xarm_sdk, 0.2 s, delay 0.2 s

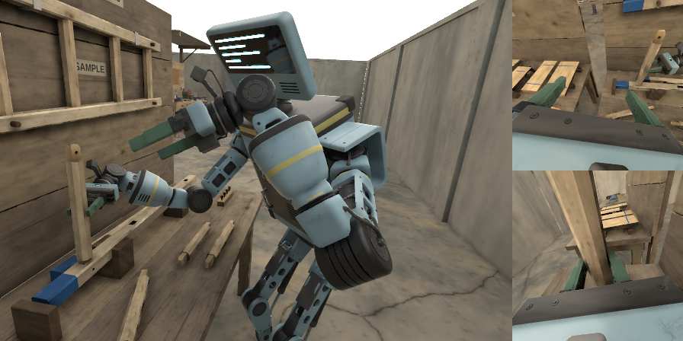R 679 -122 268, 48 86 -17, 87 -49 0, 40. L 551 218 506, 80 -37 -46, -55 -77 -33, 110. Base. Camera 662 749 620, -51 -82 -27, -85 52 6
right.set_servo_cartesian([679.1, -121.9, 267.6, 179.4, -80.4, 61.4])
right.set_gripper_position(308)
left.set_servo_cartesian([551.4, 217.7, 506.1, -144.6, -55.3, -65.6])
left.set_gripper_position(850)
base.move(0.0, 0.0, 0.0)

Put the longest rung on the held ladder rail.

right.set_servo_cartesian([679.0, -121.8, 257.0, 179.4, -80.5, 61.4])
right.set_gripper_position(3)
left.set_servo_cartesian([551.3, 217.8, 506.2, -144.6, -55.3, -65.7])
base.move(-0.3, -0.1, 0.0)
